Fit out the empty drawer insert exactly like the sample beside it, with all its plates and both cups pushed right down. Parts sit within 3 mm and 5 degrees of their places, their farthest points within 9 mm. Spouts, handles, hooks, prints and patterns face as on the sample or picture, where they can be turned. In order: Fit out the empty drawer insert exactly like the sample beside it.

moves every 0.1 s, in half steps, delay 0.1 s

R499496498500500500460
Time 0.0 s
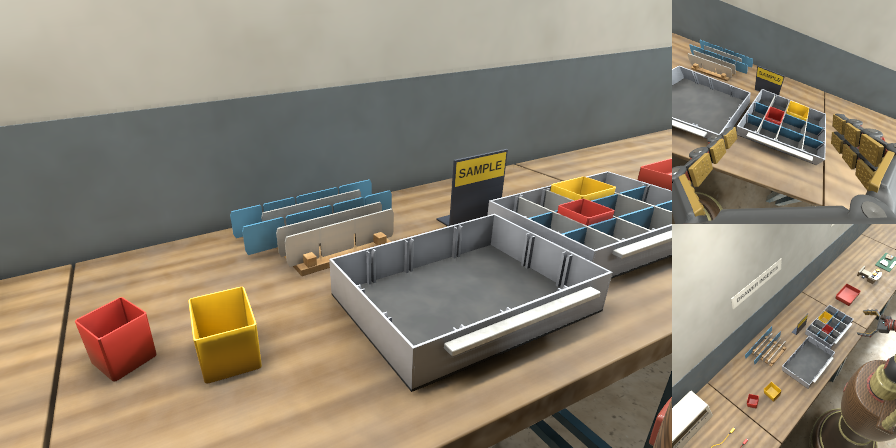C526 R621529374458553574573471562132e630391308

R484500504500496500460
R463504515497490499460
R434512529494484501500
R412514543493478499500
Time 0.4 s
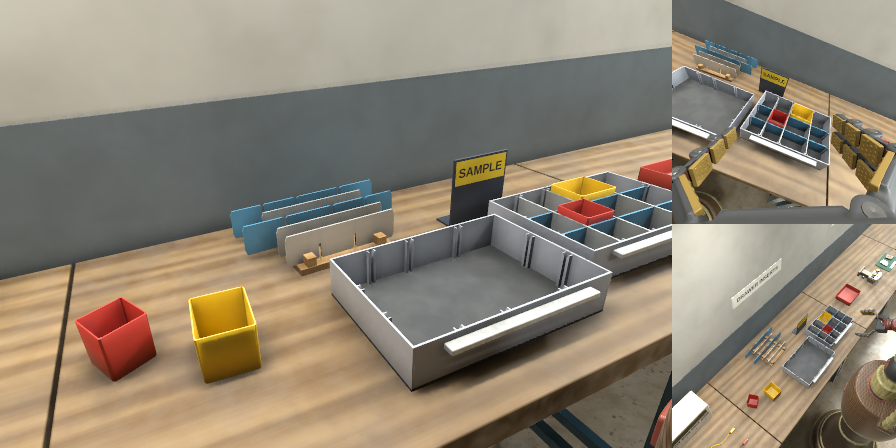C526 R616530376455554571570472566132e629391310

R398518550492474497500
R394518552492472497460
R393518550490472498460
R395516549493474499460
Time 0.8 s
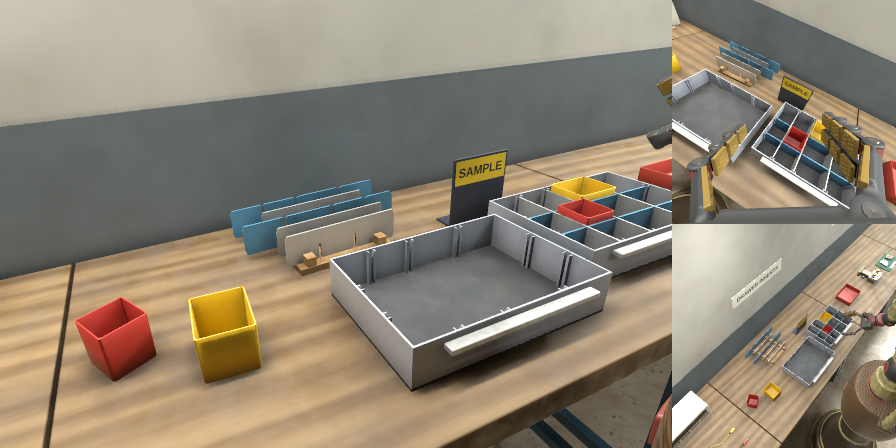C526 R596535386444559558556476579105e620393322

R396516547492474497460
R396516547492474497460
R395516549494472496460
R395518549494472496460
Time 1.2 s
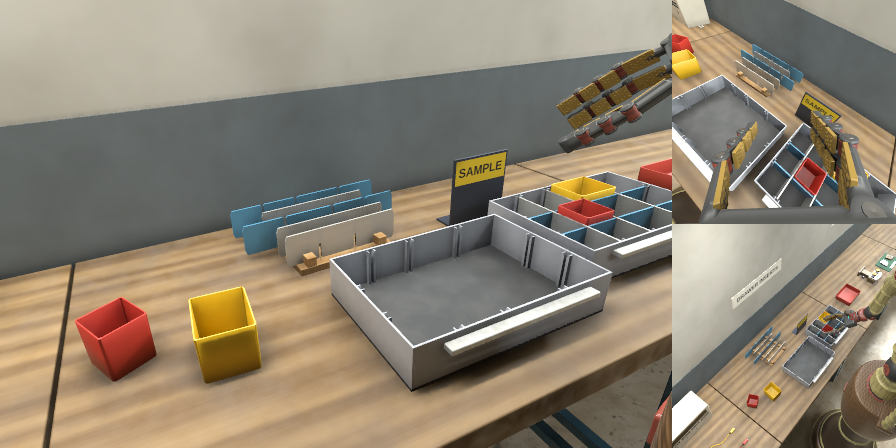C526 R574539397436564542540481590076e608395335

R397518549494472496460
R397516549494474496460
R397516549493474495464
R397516549495474494500
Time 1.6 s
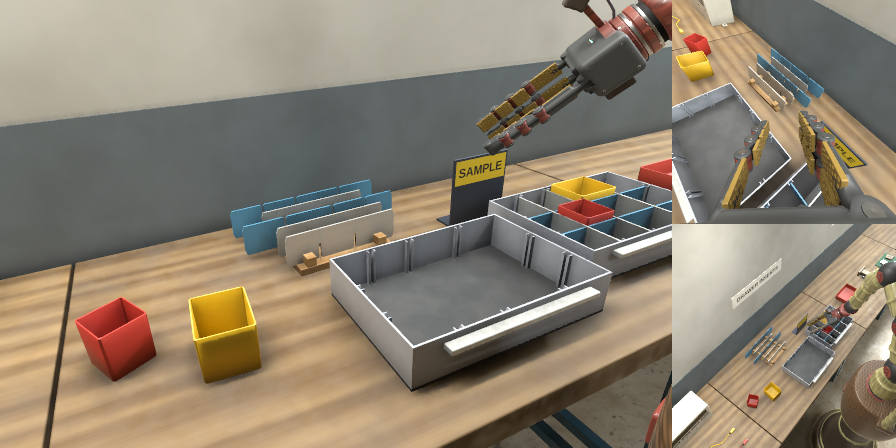C526 R551544408431568524519485597036e593401349

R397516549495472494500
R397516549495474494500
R398516550495474494500
R397518549495474494500
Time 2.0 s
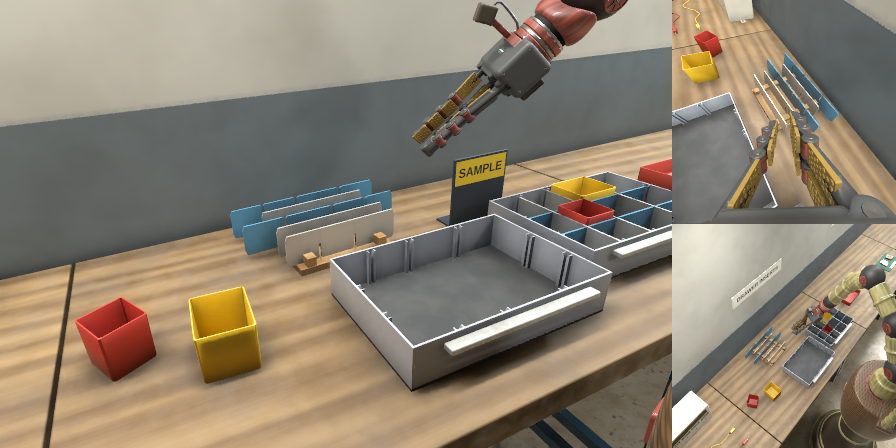C526 R532548418431572509501489599018e583407356

R399516549496474493500
R399516549496474493500
R399516549496474493500
R399518548496474493500
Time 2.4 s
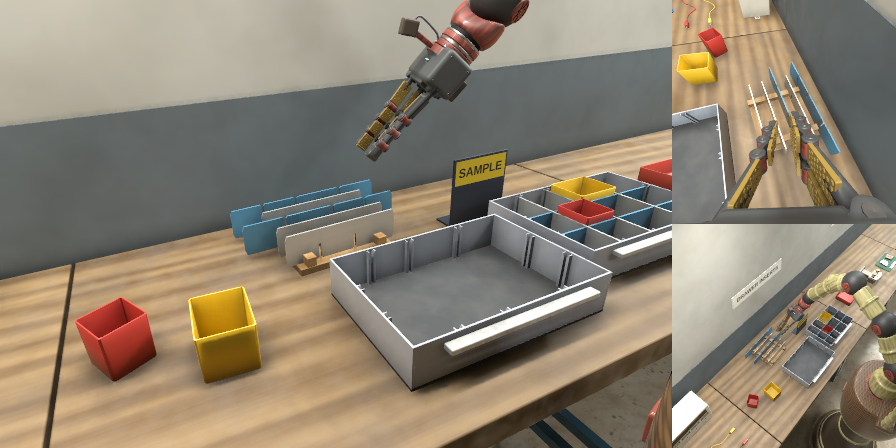C526 R511552428435575492482494598018e569417365

R399518548499474494500
R399516548499474494500
R408514545499476494500
R419512539499480494500
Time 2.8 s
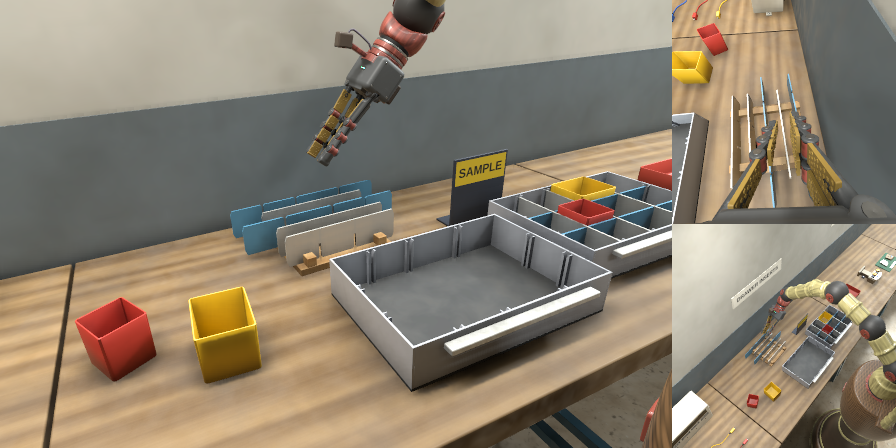C526 R490556439442578478463498593018e555434373

R440510528500486496500
R459504517501490497500
R480498506
R493496499
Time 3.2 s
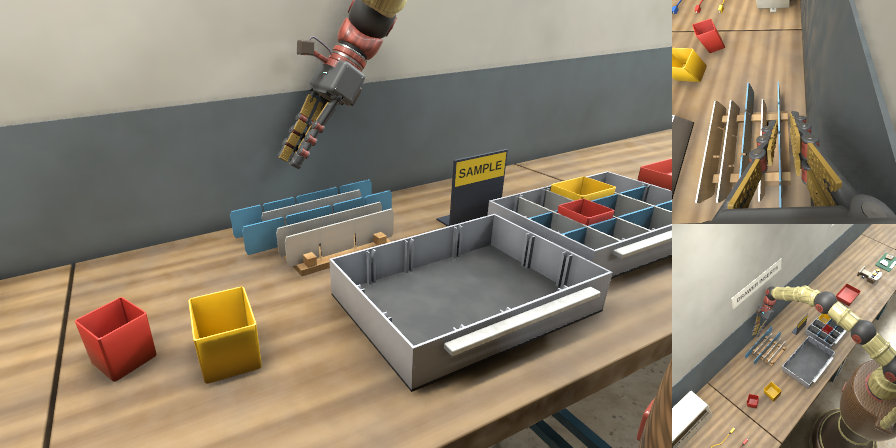C526 R479559445448580471453501588018e546450377

hold
hold
hold
hold
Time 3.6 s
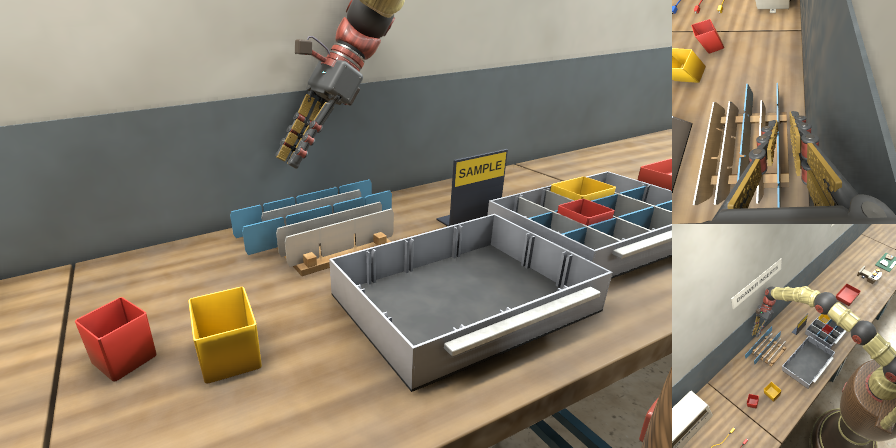C526 R478559445447580472453500589018e546451377

hold
R502494495
hold
hold
